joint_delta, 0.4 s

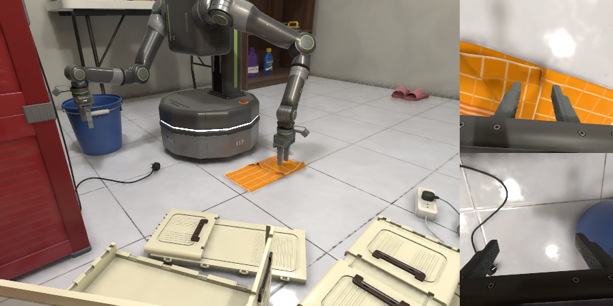R joints 37 -9 66 -5 -102 13, 581 -95 230, 0 0 -100, 0 -100 0, 110. L joints -57 40 90 50 -36 84, -43 495 74, 1 0 -100, 97 25 1, 43. Torso joints 164. Camera 820 1244 634, -55 -72 -42, -79 61 -1

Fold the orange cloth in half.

L532477455508495442490
